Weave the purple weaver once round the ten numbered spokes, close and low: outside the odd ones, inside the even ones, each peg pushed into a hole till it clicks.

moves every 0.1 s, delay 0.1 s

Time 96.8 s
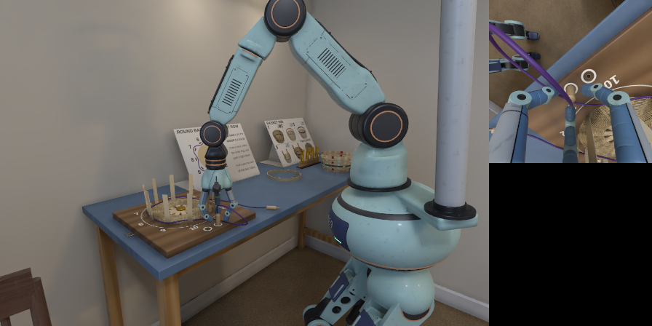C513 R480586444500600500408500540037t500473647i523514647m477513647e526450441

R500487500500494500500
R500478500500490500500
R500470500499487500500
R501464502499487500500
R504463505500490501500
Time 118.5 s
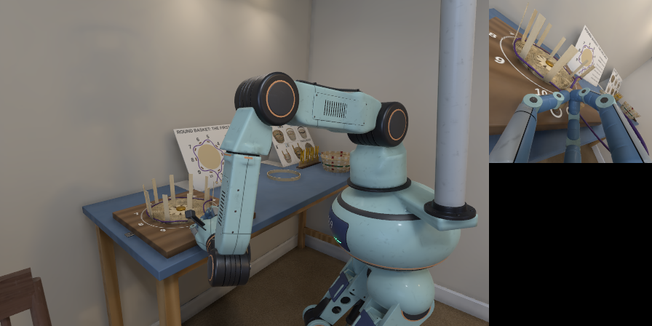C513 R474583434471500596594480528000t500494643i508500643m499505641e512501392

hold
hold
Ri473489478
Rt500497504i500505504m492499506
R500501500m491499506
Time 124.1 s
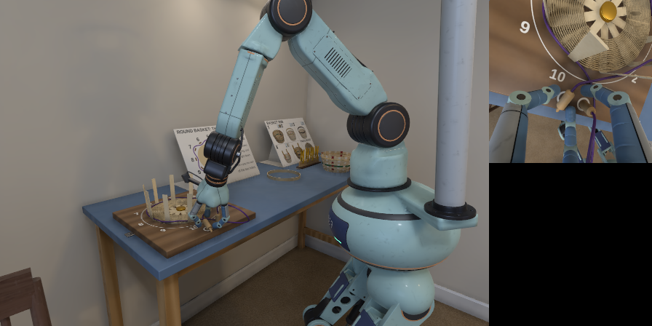C513 R473587439478592533579497562037t500473647i522514646m477513646e525452427

R501501500
hold
hold
hold
hold
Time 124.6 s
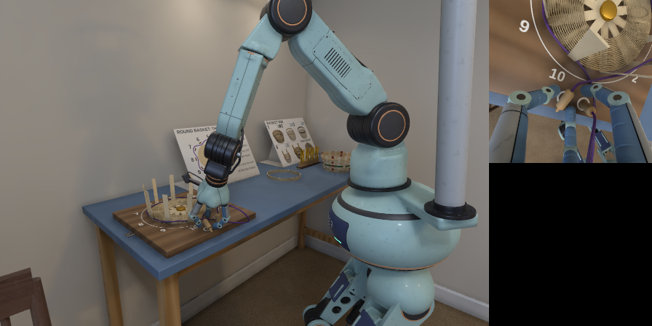C513 R474587439478592533579497562037t500473647i522514646m477513646e525452427

hold
Rt500504500i497498500m503498500
Rt500505500i496497500m504498500
Rt500505500i496497500m504498500
Rt500505500i496497500m504497500
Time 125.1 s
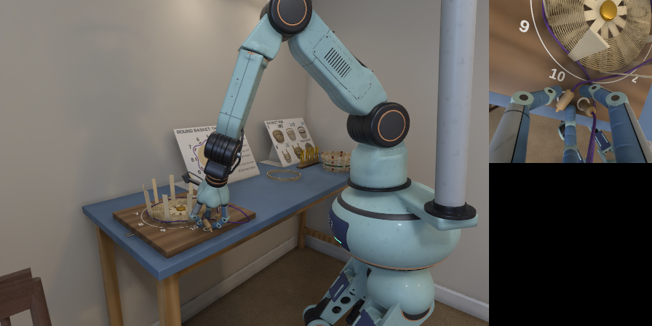C513 R474587439478592533579497562030t500477647i520512647m480512647e525452427

Rt500505500i496497500m504497500
Rt500505500i496498500m504497500
Rt500505500i496498500m504497500
Rt500499500i496498500m500500499
Ri495497500m499500500
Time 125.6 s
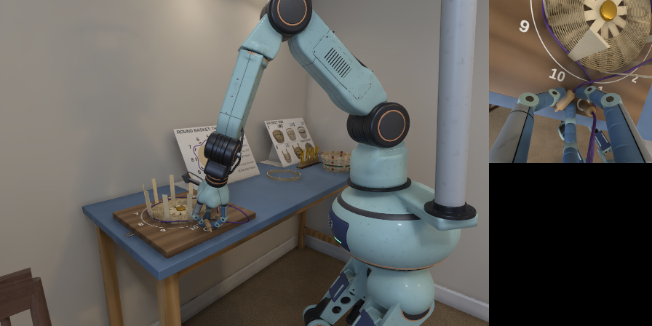C513 R474587439478592533579497562019t500483647i515509647m484510647e525452427

Rt500499499
Ri495497500
Ri495497500
Rt500503499i496497498m505497498
Rt500512495i487492491m515492492
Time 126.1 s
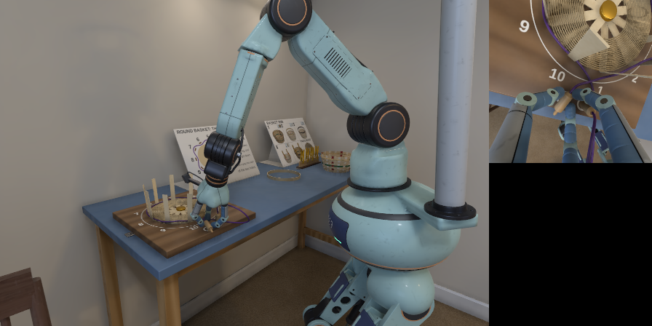C513 R474587439478592533579497562017t500481647i509506648m483510647e525452427

Rt500515493i485491488m518490490
Rt500516493i484489488m516490490
Rt500518491i483487486m515489490
Rt500519490i482487485m516488488
Rt500519490
Rm515488489
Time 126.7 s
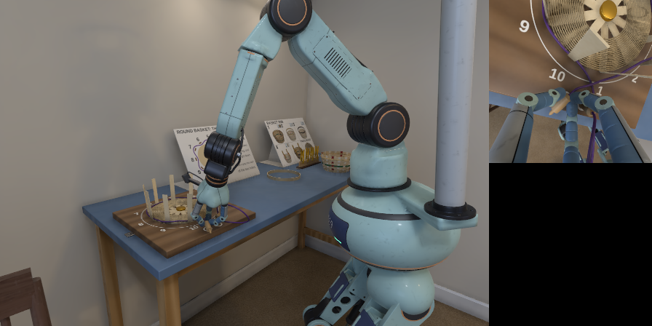C513 R474587439478592533579497562007t500483646i504505644m493507643e525452427

R499500500500502500500
R497500500500505500500
R494500500500509500500
R492499501500512500500
R493499501500511500500
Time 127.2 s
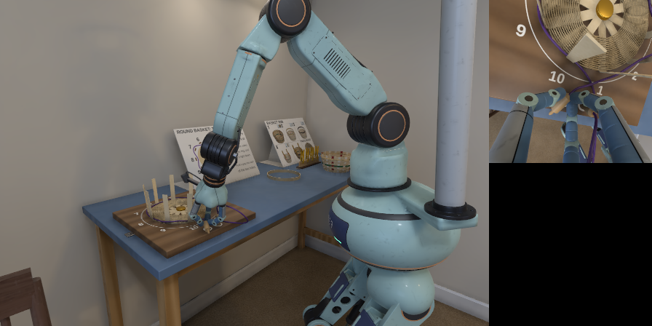C513 R472587439481592535585497553006t500483646i504505644m493507643e524454427

R495500500500508500500
R497500499500504500500
hold
hold
hold
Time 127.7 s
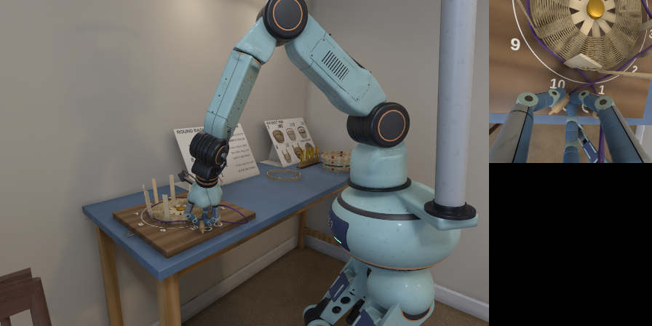C513 R470587439485592537589497545006t500483646i504505644m493507643e523455426

Rt500514492i488491490m510491492
Rt500503497i503499498m498498499
Rt500493500i516507502m487505503
Rt500491501i519508503m484506504
Rt500491502i519509504m484506504
Rt500495501i509504502m492503502
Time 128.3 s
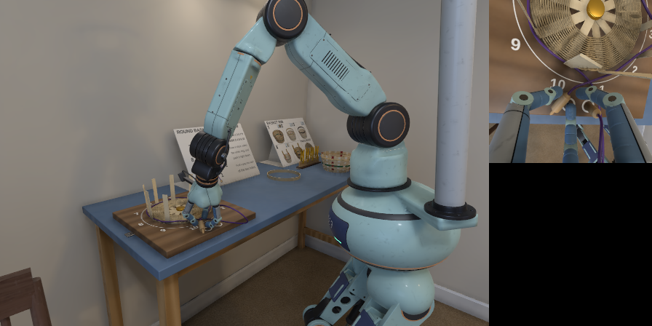C513 R470587439485592537589497545029t500476646i518511646m481511646e523455426

Rt500499500i502501500m498501500
Ri499500500m501500500
hold
hold
hold
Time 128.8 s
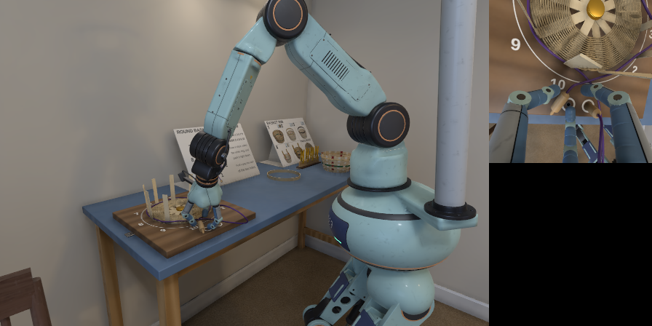C513 R470587439485592537589497545037t500473647i523513647m477513647e523455426

hold
hold
hold
R501500499500503500500
R501501498500505500500
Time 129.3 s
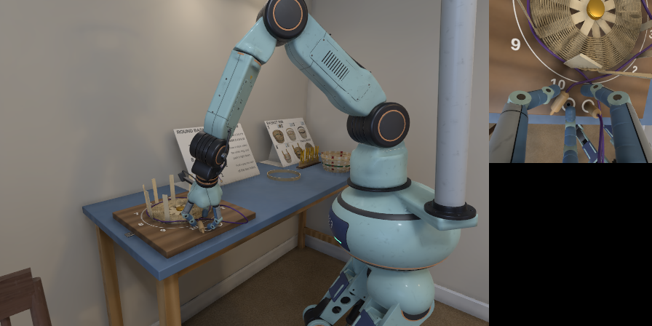C513 R470587439485592537590497544037t500473647i523513647m477513647e523455426

R500502496500506500500
R501502495499508500500
R501502495499508500500
R501502496500506500500
R501501498500504500500
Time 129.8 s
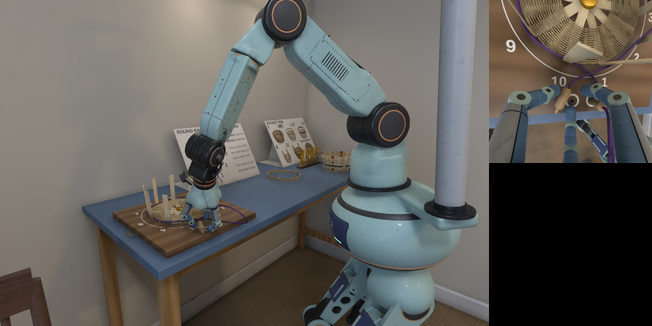C513 R471588437490592538595497532036t500473647i523513647m479513646e522456425

hold
Rm497500501
hold
Rm496501501
R499501500499499500500
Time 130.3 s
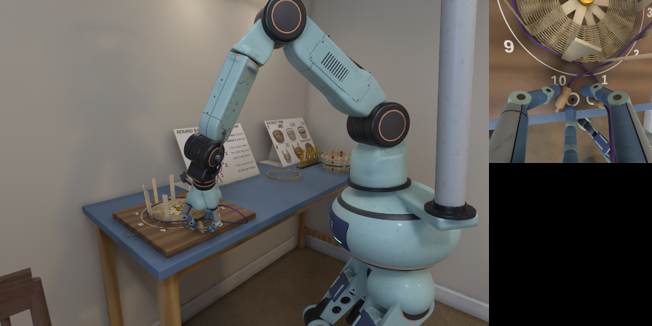C513 R471588436491592538595497530036t500473647i523513647m479513646e522457425

R499501500498497499500m495501501
R499501501496495498500
R498501501494493498500
R497501501493492498500m495501502
R497501501493492498500
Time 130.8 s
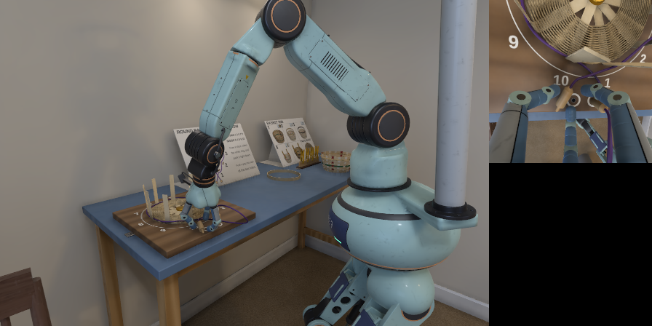C513 R470588436490595529592497540037t500473647i523513647m478514646e522455428

R497500501495494499500m495500502
R498501501496496499500
hold
R499501500
hold
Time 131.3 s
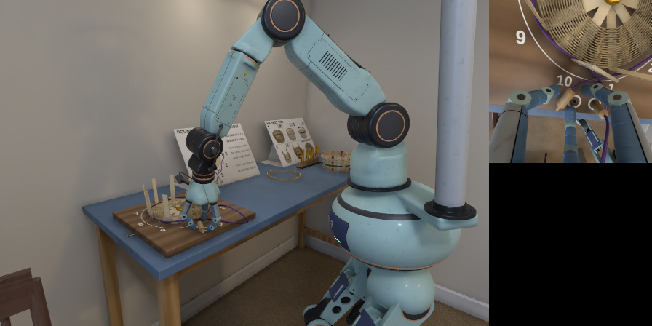C513 R470588437491597522589498546037t500473647i523513647m477514647e522455430

Rm496499501
Rt500504500i497498500m501497501
Rt500505500i496497500m504497500
R499500501t500505500i496497500m505497500
Rt500505500i495497500m506497500
R500499500t500505500i495498500m505497500
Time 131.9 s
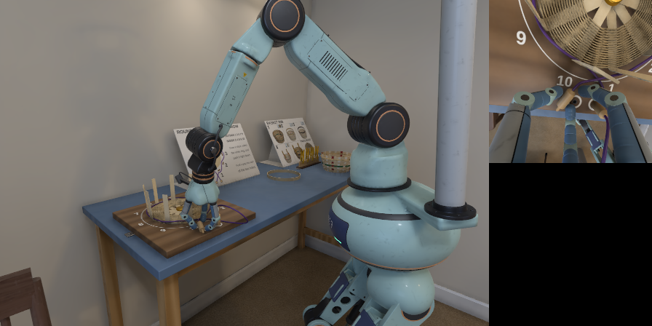C513 R469588437491597522589498546026t500479647i519510647m481511647e522455430

Rt500505500i495498500m505497500
R500500500t500505500i495497500m506497499
Rt500500499i495497500m501499499
Rt500504498i496497498m505496497
Rt500515493i483490490m518489490
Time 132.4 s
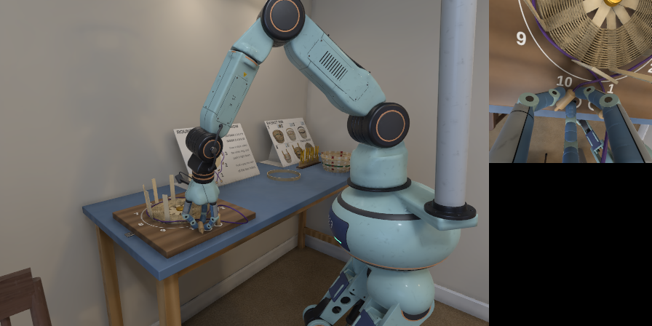C513 R470588437490597523589498546018t500482647i514508648m486509647e522455430

Rt500525487i473484479m528483480
Rt500529483i469481474m531481475
Ri473482476m524481478
Rm522481479
hold
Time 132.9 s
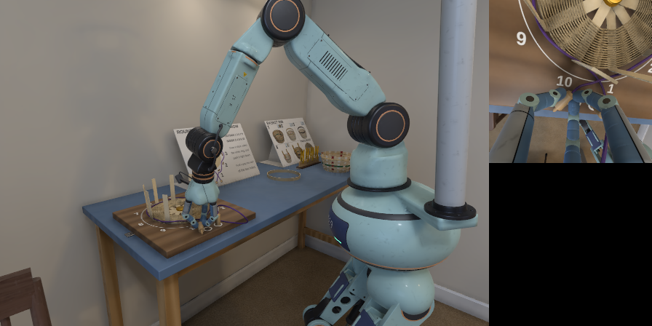C513 R470588437490597523589498546008t500484646i508507645m497508643e522455430

hold
R502499498503498500500
R503497497506496501500
R505494494511494502500
R506491492517493504500
R505492492520496505500
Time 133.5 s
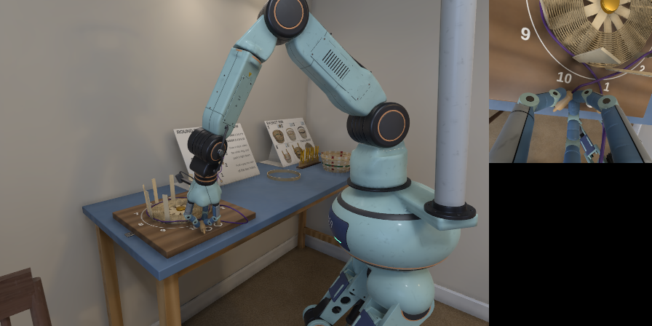C513 R471586435486593534586494551008t500484646i508507645m497508643e523454427

R502493493521501507500
R501495496522505508500
R501497497522507508500
R501498498523508507500
R501497498523508507500
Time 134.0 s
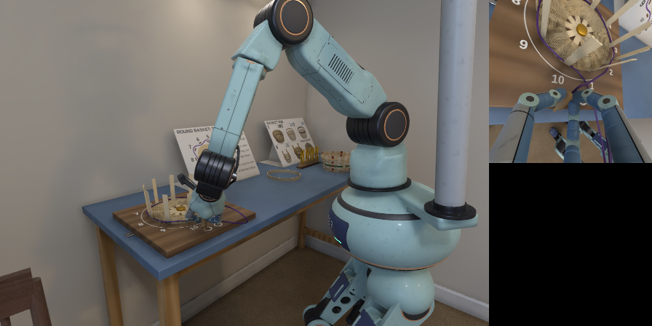C513 R472582434479570568590486542008t500484646i508507645m497508643e522460412

R502498499523506506500
R503500500524505506500
R504502501525503506500
R505502502524501505500
R505502502523501505500
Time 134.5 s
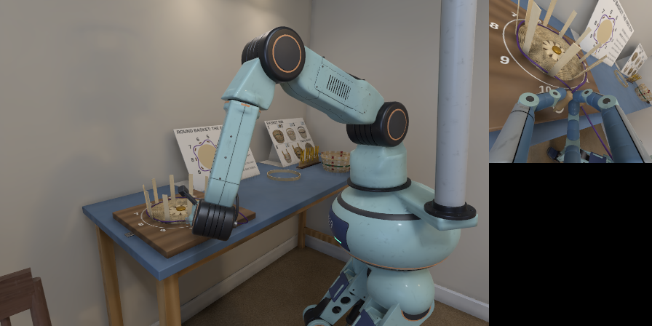C513 R473580434480527594595482526008t500484646i508507645m497508643e515484397

R504502502522501504500
R503502501517500503500
R503501501511500502500
hold
hold
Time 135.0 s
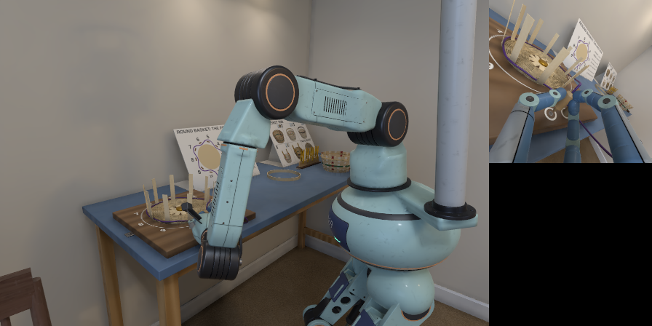C513 R475580435480502598596481520008t500484646i508507645m497508643e512498393

R500500500501500500500
hold
hold
R500502500
R499504500499500501500
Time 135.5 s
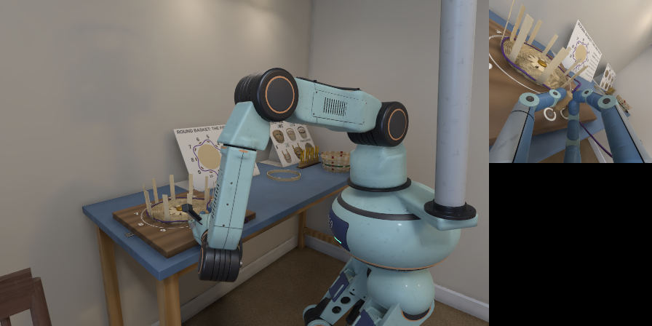C513 R475580435480500598596481520008t500484646i508507645m497508643e512499393

R499504500
R500503500500500501500
R500502500
R500501500
hold
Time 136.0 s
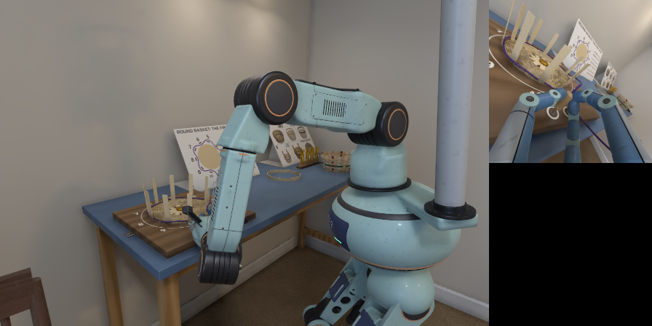C513 R475582435480501598596483520008t500484646i508507645m497508643e512500393

hold
R500501500
R500504500
R500506500
R500506500
R500504500
R500503500
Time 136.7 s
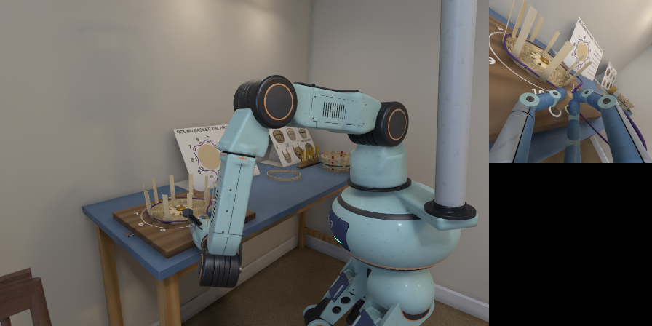C513 R475584435480501598596483520008t500484646i508507645m497509643e512502393

R500500500
hold
hold
R500500500
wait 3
R500502500
R500504500
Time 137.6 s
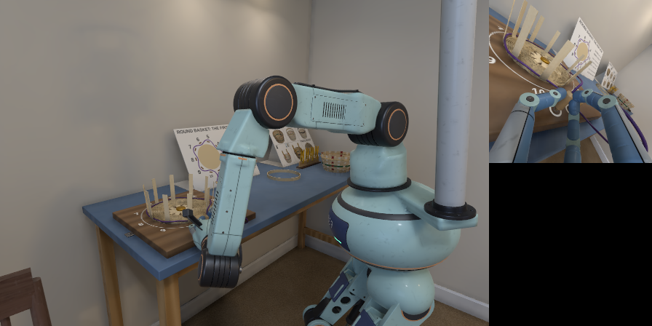C513 R475584435480501598596483520008t500484646i508507645m497509643e512502393

R500505500
R500505500
R500505500
R500506500
R500507500
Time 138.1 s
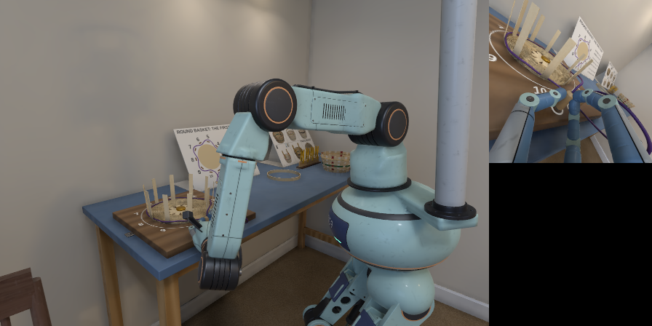C513 R475585435480500598597483520008t500484646i508507645m498509643e511504393

R500507500
hold
hold
R501503501499495499500
R502502501499489499500
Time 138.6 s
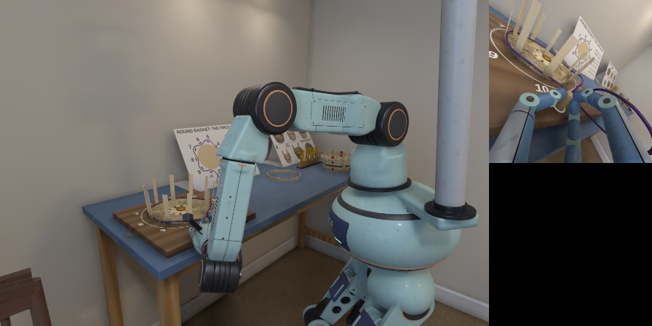C513 R475586435480500598597483520008t500484646i509507645m498509643e511505393

R502502501499487499500
R502502502499487500500
R502502502500487500500
R502501501500487499500
R501501501500492499500
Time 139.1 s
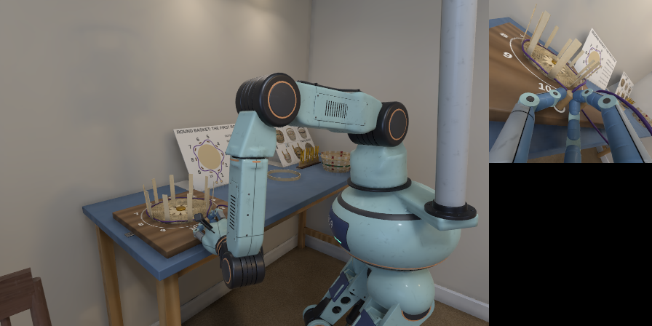C513 R475586435458501591590483541008t500484646i509507645m498509643e513501391

hold
hold
R500500500500500500500
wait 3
Rt500524486i476485481m519485482
R500501500t500510495i489493493m508492494
Rt500499500i501500500m499500500
R500501501t500497500i503501500m497501500
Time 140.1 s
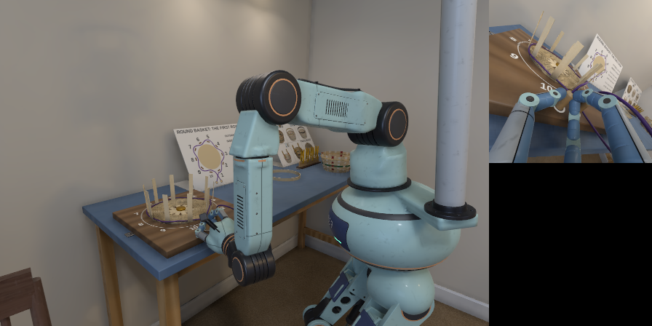C513 R475586435452501588587483547009t500484646i509508645m498509643e513500391

Rm497501500
hold
hold
Ri499500500m500500501
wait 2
Ri499499500
R500499500m500500499
hold
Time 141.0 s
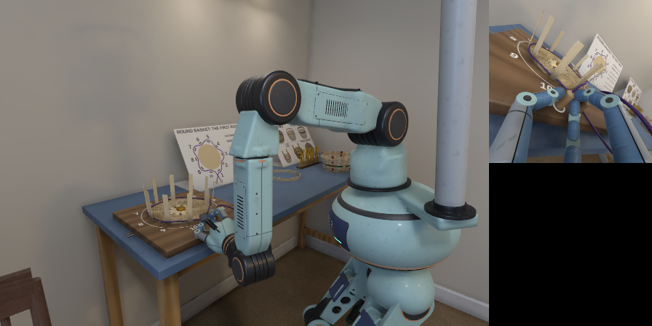C513 R475586435452501588586483547014t500481646i511509645m495510644e513500391

R500499498500501500500
R501499496500504500500
R501497491501510500500t500501500
R500495486501515500500i503500501m495500502
R500494482499515499500i504501501m492500503
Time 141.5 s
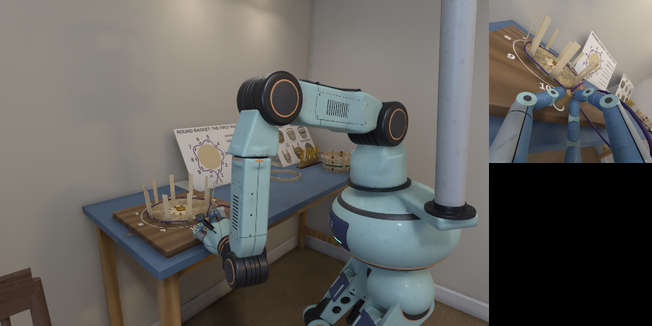C513 R476585433462500592591483538013t500481646i510508645m495510643e514501390

R500491480498511498500i504501501m491499503
R499486485497502497500i503501501
R498481492496491495500m496500501
R498477497493482494500
R499475500490476493500i501500500
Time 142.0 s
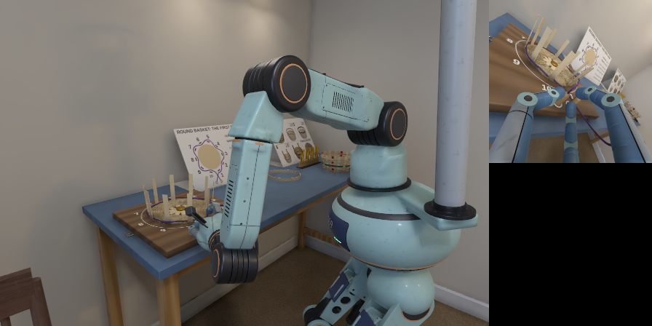C513 R475578425465508593591479536019t500482646i515509646m485509646e517494388

R501473501486475493500
R501472501483476493500
R500471502480478494500m499500500
R500472504478480494500
R497474506476481494500
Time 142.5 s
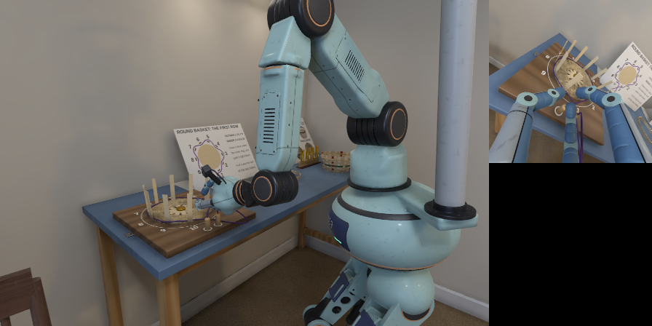C513 R474564425431538561562488577020t500482646i516509646m484510646e529459400

R494478508475482493500
R494482513477483490500
R495485518481483486500
R499488524488483482500
R503490528495483480500
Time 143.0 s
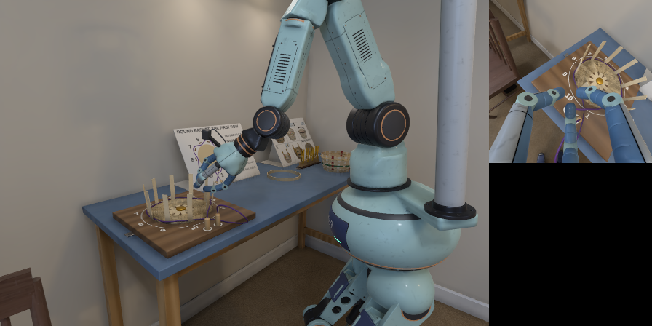C513 R472554432431571513531513594021t500482646i516509646m484510646e553432433

R503493522498486483500
R501496512500491489500
R500497507500493493500
R500498507501494494500
R501499509501495494500
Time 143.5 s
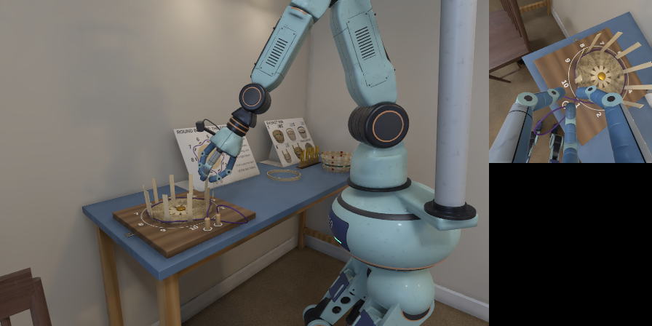C513 R474552439445584501516509598021t500482646i516509646m484510646e559429438

R499498507500494495500
R498497505499493495500
R498498507499490492500
R497498512500484487500
R497499515502479482500
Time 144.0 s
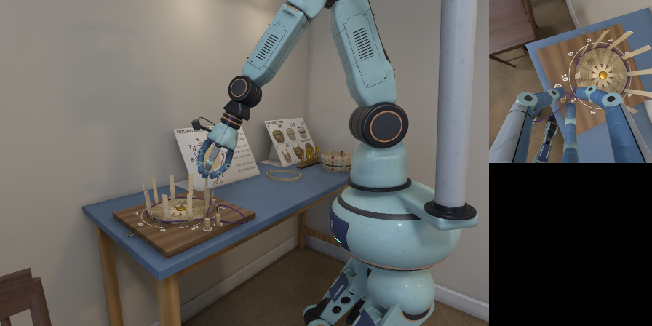C513 R474551443457590494502507600021t500482646i516509646m484510646e558429440

R498502515504478480500
R498504513506480480500
R498504511508484482500
R499503510508488486500
R499502507506492491500
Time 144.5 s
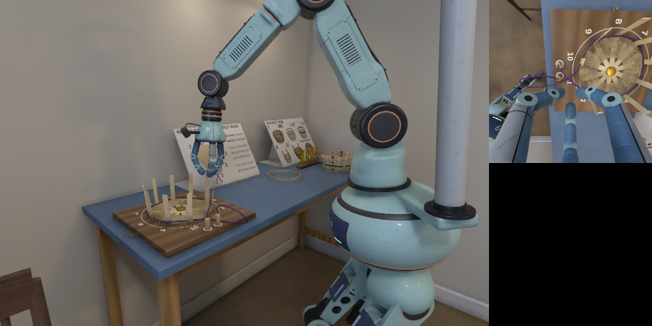C513 R474552450493600495468503595021t500482646i516509646m484510646e546435443

R499501503504496495500
hold
hold
R500503500500500500500t500504500i497498500m503498500
R501507500t500505500i496498500
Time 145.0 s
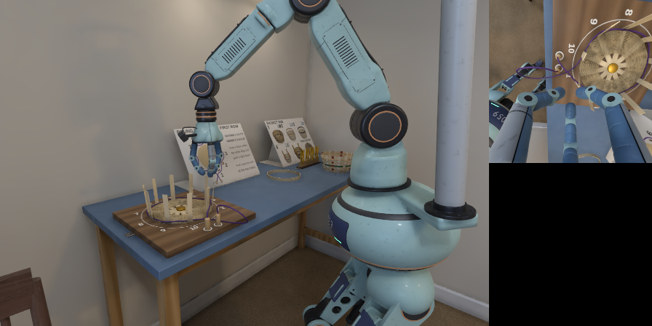C513 R474553451500600500463500593021t500482646i516509646m484510646e542438443

R501512501t500505500i496498500m504498500
R500517501t500505500i496497500m504498500
R500520500i496497500m504498500
R501521500m504498500
R501521500t500506497i493496496m507496496
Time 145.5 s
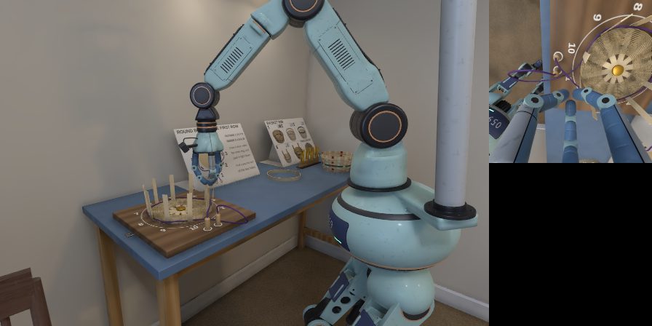C513 R474561452500600500463500593007t500489647i510506647m489507646e538440444

R501521501t500501500i499500500m502499500
R500521501t500505498i494497497m505496497
R500522500t500504498i494497497m505497497
R498522500t500498501i501501501m499500501
R496522500
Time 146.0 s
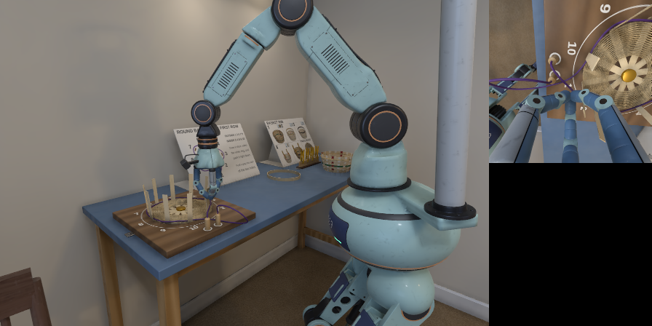C513 R474574452500600500463500593000t500492646i507504645m493504645e530447445

R494522500t500498501
R493521500
R495515500
R497509500
R498504500
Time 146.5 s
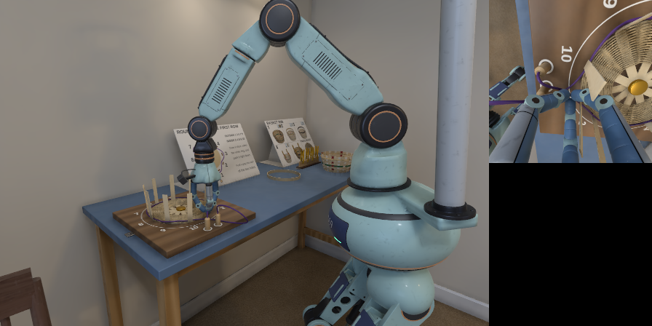C513 R471584452500600500463501593003t500490647i508505646m491505646e524453445

R499502500
hold
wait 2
R500502500t500501500
R500505500
R500506500
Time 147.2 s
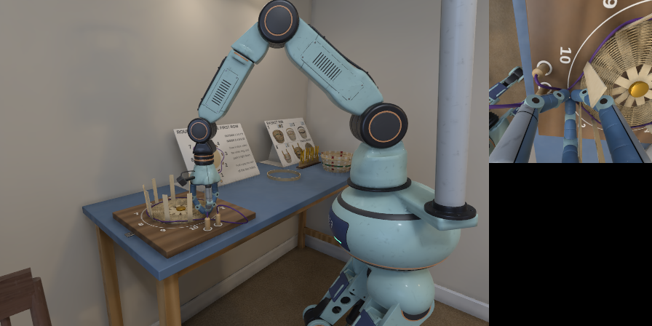C513 R471585452500600500463500593003t500490647i508505646m491505646e523454445

R500506500
R500506500
R500506500
R500506500501500500500
R500506500
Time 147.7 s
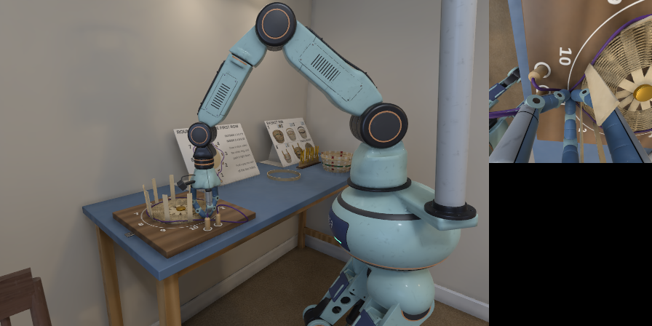C513 R471587452500600500463501593003t500490647i508505646m491505646e522455445

R500499500500500500500
hold
R500500501
hold
Rt500500499
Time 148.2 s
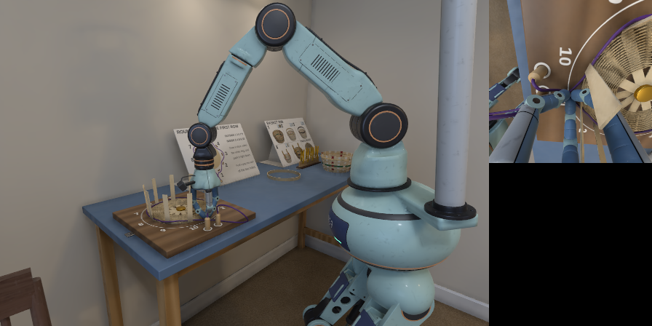C513 R471588452500600500463500593003t500490647i508505646m491505646e522455445

hold
R500499500
R500492500
R500483501
R499470501t500500501
R499460500
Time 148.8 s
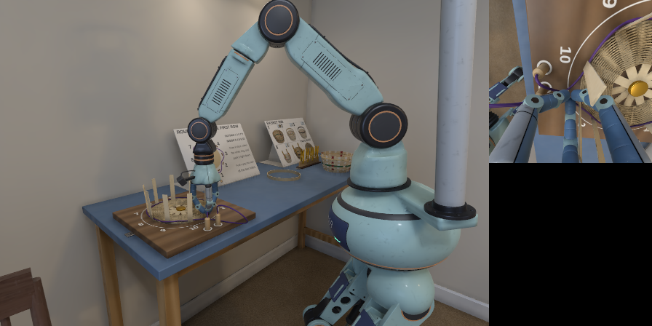C513 R471582452500600500463500593003t500490646i508505646m491505646e524453445

R500457500
R500460500
R499468500
R500480500
R500491500
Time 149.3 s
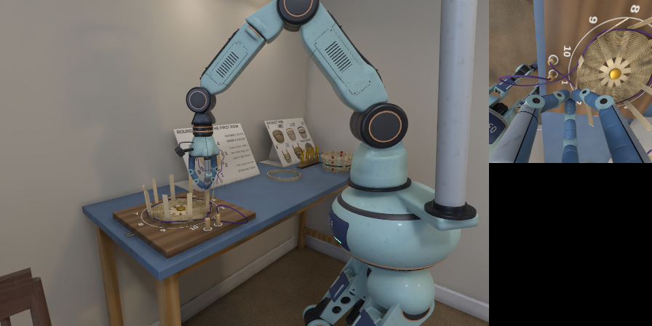C513 R470562452500600500463500593003t500490647i508505646m491505646e535443444

hold
hold
R500495500t500493500i507503500m494504500
R501489498t500481500i517509500m484510500
R506484492t500478500i520511500m480512500
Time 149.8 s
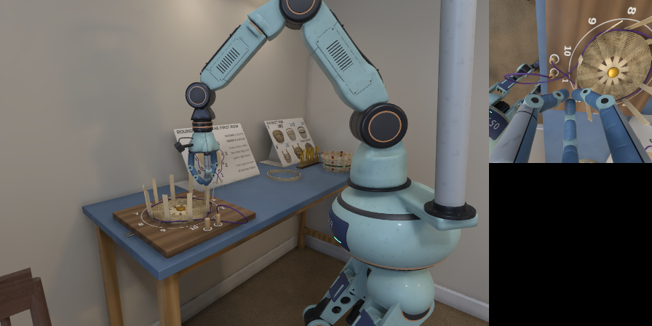C513 R471559452500600500463500593010t500486647i511506646m489506646e536442444

R512481485t500483499
R518481476
R523483470t500497500
R526485467
R527487467
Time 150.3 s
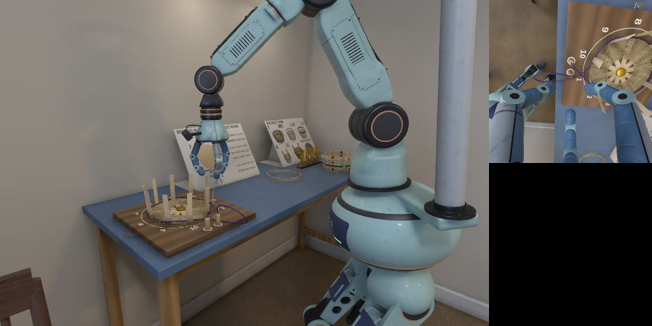C513 R480550440500600500463500593051t500466646i529516646m471517646e547435440

R525488469
R522489472
R516492480
R510495488
R504498495
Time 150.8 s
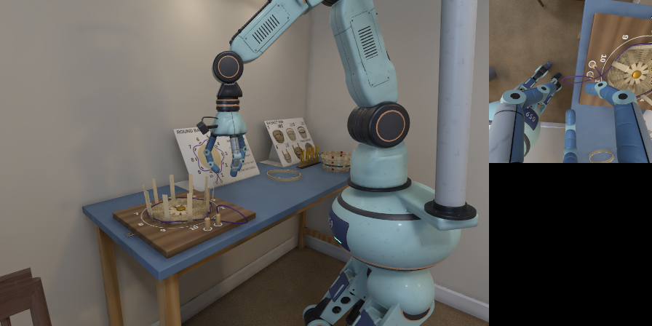C513 R491544426500600500463500593052t500466647i529517646m471517646e559429436

R501500499500500500500
hold
hold
hold
hold
